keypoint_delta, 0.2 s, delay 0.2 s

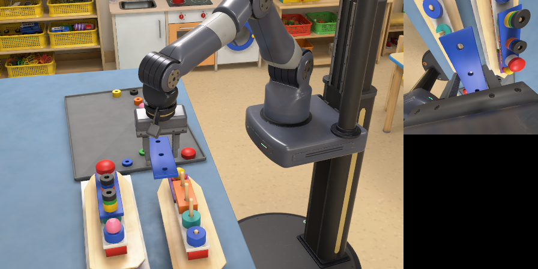R -94 634 982, -4 98 17, -98 -1 -20, 53. Base. Camera 865, 0 51 86, 100 0 0

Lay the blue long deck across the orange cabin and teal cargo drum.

R512542479489500497510500501 B500500500
